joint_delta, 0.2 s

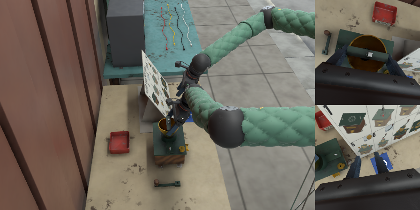R joints 59 63 -75 112 -135 70 57, 781 -387 224, 48 -10 -87, -6 -99 8, 36. L joints 90 5 -116 89 -125 68 106, 821 -171 188, 53 6 -85, 12 -99 0, 94. Torso joints 844. Camera 748 927 1220, 8 -77 -64, -100 -9 -3

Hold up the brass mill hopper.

R500501500501500500501500 L509503506507507507497490
